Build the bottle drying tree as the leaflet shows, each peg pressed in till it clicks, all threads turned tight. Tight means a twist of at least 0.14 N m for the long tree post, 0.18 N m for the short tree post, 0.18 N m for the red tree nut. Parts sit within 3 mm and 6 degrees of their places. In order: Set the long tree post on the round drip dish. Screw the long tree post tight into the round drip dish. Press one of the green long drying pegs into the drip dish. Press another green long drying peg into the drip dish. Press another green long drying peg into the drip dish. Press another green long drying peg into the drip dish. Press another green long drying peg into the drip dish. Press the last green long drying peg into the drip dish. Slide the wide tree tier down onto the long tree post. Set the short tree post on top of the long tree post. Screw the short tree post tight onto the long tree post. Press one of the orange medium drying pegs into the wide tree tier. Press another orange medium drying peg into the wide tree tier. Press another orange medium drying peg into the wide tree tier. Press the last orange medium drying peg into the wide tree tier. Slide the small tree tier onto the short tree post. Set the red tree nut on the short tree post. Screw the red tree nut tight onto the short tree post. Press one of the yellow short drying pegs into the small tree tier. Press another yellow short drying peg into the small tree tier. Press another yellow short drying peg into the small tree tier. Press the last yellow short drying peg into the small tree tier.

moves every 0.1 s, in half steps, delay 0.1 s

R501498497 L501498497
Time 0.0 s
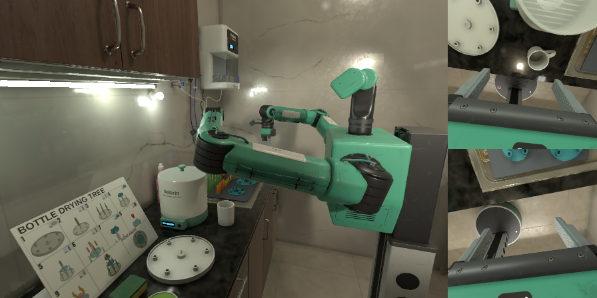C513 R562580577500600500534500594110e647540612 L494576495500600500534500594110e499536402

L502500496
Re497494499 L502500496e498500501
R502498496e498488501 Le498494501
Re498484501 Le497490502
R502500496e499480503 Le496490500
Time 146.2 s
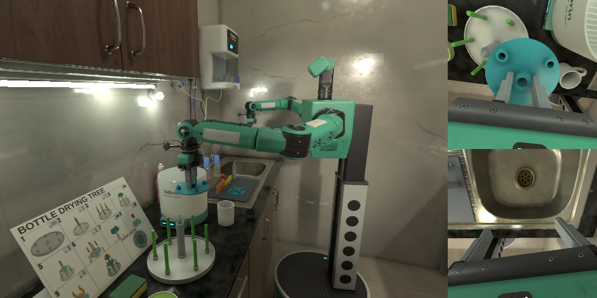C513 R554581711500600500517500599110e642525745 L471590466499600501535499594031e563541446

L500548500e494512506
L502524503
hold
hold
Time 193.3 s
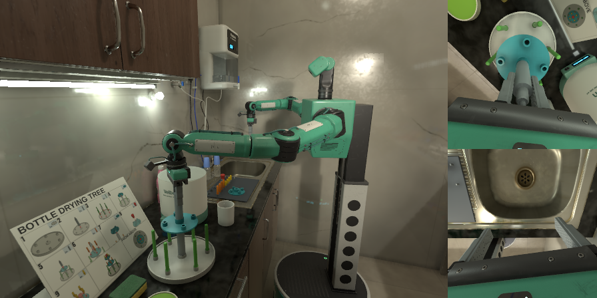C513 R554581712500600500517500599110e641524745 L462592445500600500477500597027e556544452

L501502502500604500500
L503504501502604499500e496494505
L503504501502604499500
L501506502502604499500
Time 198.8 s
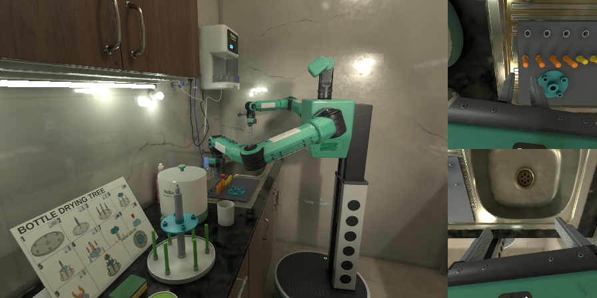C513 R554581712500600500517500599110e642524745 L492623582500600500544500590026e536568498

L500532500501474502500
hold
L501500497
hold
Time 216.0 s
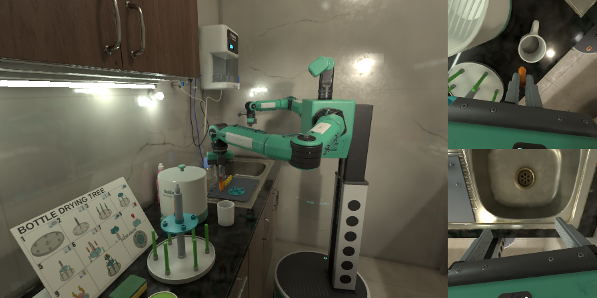C513 R554581712500600500517500599110e641524745 L496592493500600501600500507010e572546439

L446478381498532501500e502486496
L443480380499532503500
L442478383499534503500
L445480388498534501500
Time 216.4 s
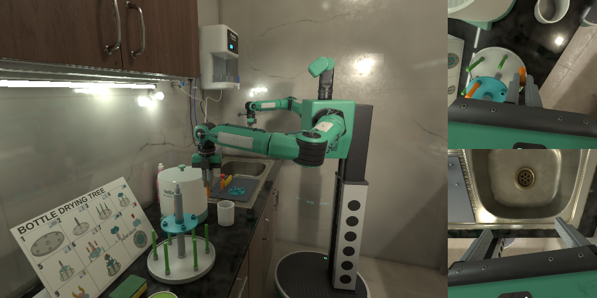C513 R554581712500600500517500599110e641525745 L483588467499600501598501483010e573544438

L453482405498534501500
L462488425498534501500
L480514458498532501500
L495536487498530501500
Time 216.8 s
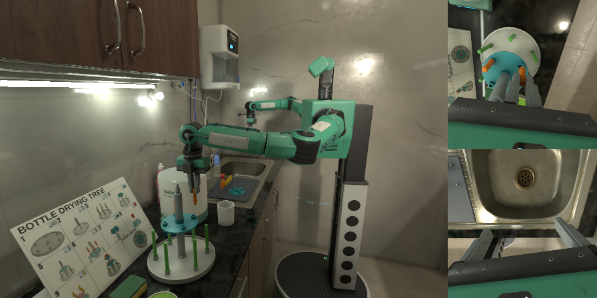C513 R554581711500600500517500599110e641525745 L475587451500600501591501459010e568543441

L501530502498520501500
hold
hold
hold
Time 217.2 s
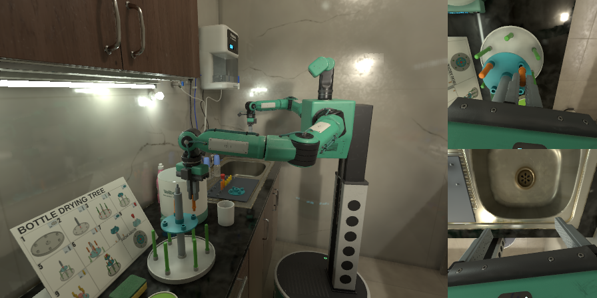C513 R554581712500600500517500599110e642525745 L475591451499600500587501451010e568545441

hold
hold
L502498503
L503498505
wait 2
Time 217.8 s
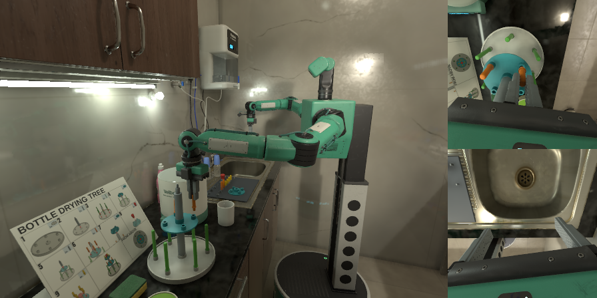C513 R554581712500600500517500599110e641525745 L475591451499600500587501451010e568545441

hold
L500508496
L495520491
L496522493
L501518497
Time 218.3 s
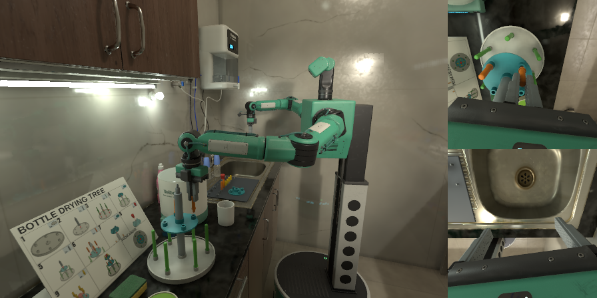C513 R554581712500600500517500599110e641525745 L474594450499600500587501451010e568546442

L503514498
L503512501
L503510501
hold
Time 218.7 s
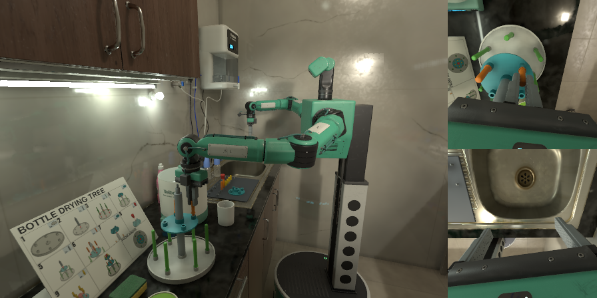C513 R554581712500600500517500599110e641525745 L474597450499600500587501451010e568547442

hold
hold
L502512499
L502522499
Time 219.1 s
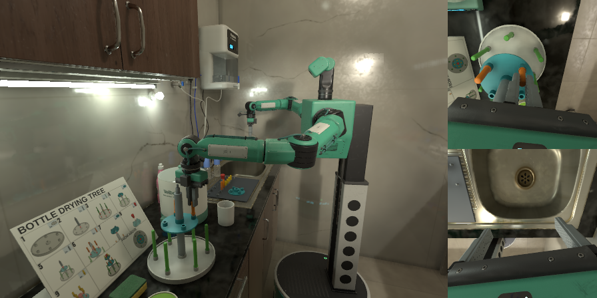C513 R554581712500600500517500599110e641525745 L474598450499600500587501451010e568547442

L502528499
L502532499e495502503
L502526499
hold
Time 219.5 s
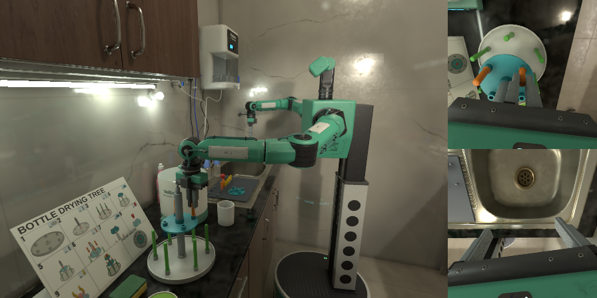C513 R555581712500600500517500599110e641524745 L474599450498600500587501451010e568546442

L502520499
L502510499
L502502499
L502496499
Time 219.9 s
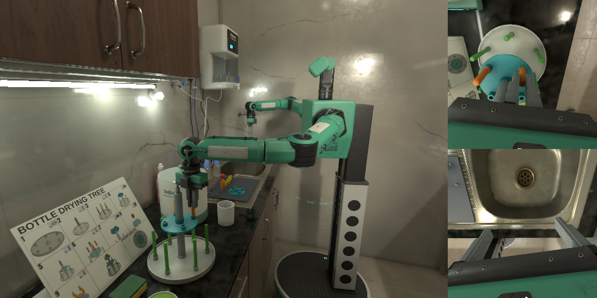C513 R554581712500600500517500599110e641524745 L474599450499600500587501451010e568546442

L502494499
hold
hold
hold
L503494501501500502513
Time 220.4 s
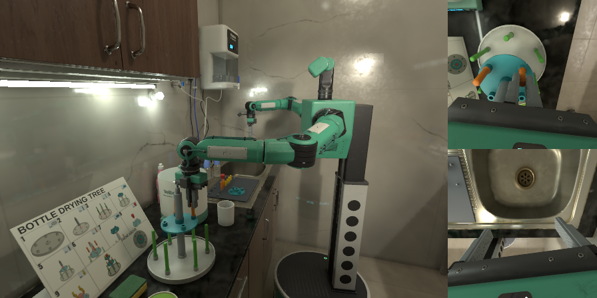C513 R554580712500600500517500599110e642525745 L474599450500600500587500451010e568546442

hold
hold
hold
L503496501500496500500
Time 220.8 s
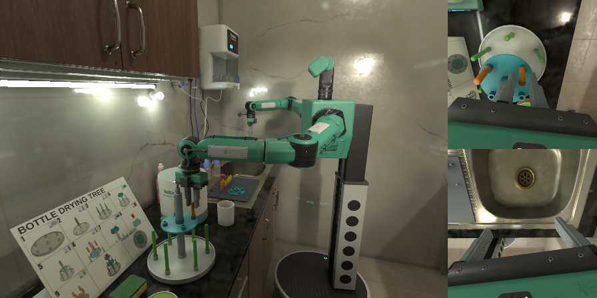C513 R554580712500600500517500599110e642525745 L474598450499600501587501451023e568546442

L503480501500480500500
L504462502500460500500
L509456520500450500500
L516464546499448498503
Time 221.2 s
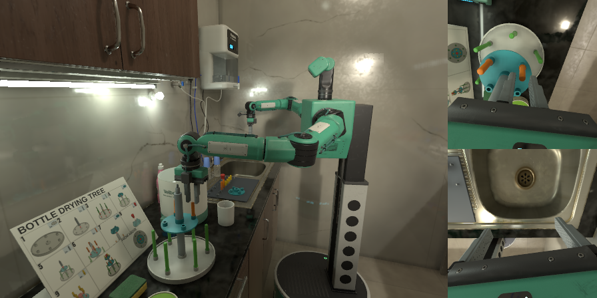C513 R554581711500600500517500599110e641525745 L474592452499600501597501475023e568545442

L524484579499450498500
L532506604500450500500
L537518618500450500500e501512502
L537520622500448500500e489508509
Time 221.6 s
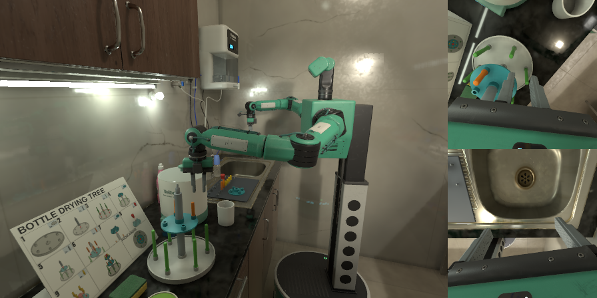C513 R554581712500600500517500599110e641524745 L480592472499600500599501512026e569546441

L537520622502448499500
L537520622502450499500
L537520622502450499500
L536520620500448500500
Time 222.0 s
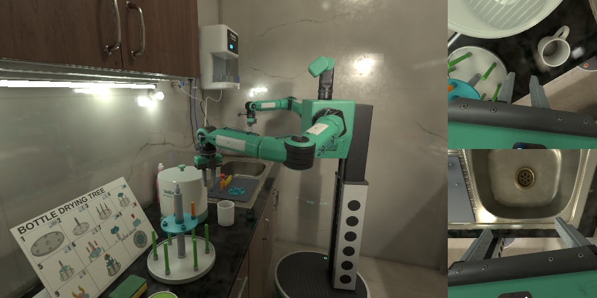C513 R554581712500600500517500599110e641525745 L488596499499600500588501548026e565549445

L536520620500448500500
L536520620502448499500e457520544
L536518620502448499500
L536518616501450502500
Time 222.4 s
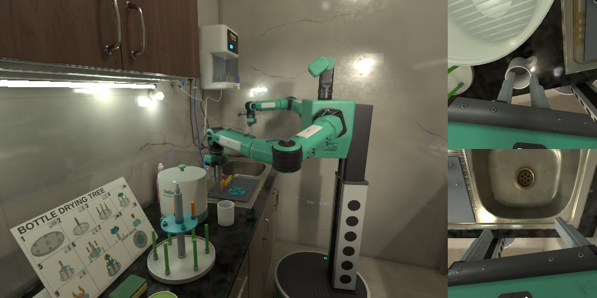C513 R554581712500600500517500599110e641524745 L496601525499600500563501578026e556554454

L533518606501450502500
L529514592502448499500
L522510568502448499500
L515506545500452500500
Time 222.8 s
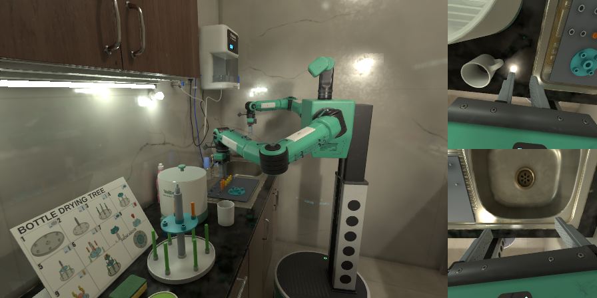C513 R554581712500600500517500599110e641524745 L502604545499600500529500596026e549560465

L509502520500470500500
L505500504
hold
hold
hold
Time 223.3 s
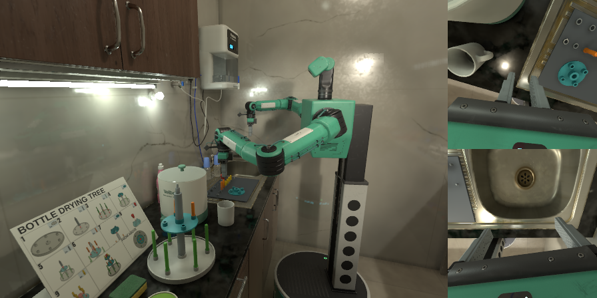C513 R554581712500600500517500599110e642524745 L502605548499600500516500599026e548561467

hold
L502498496
L501500495
hold
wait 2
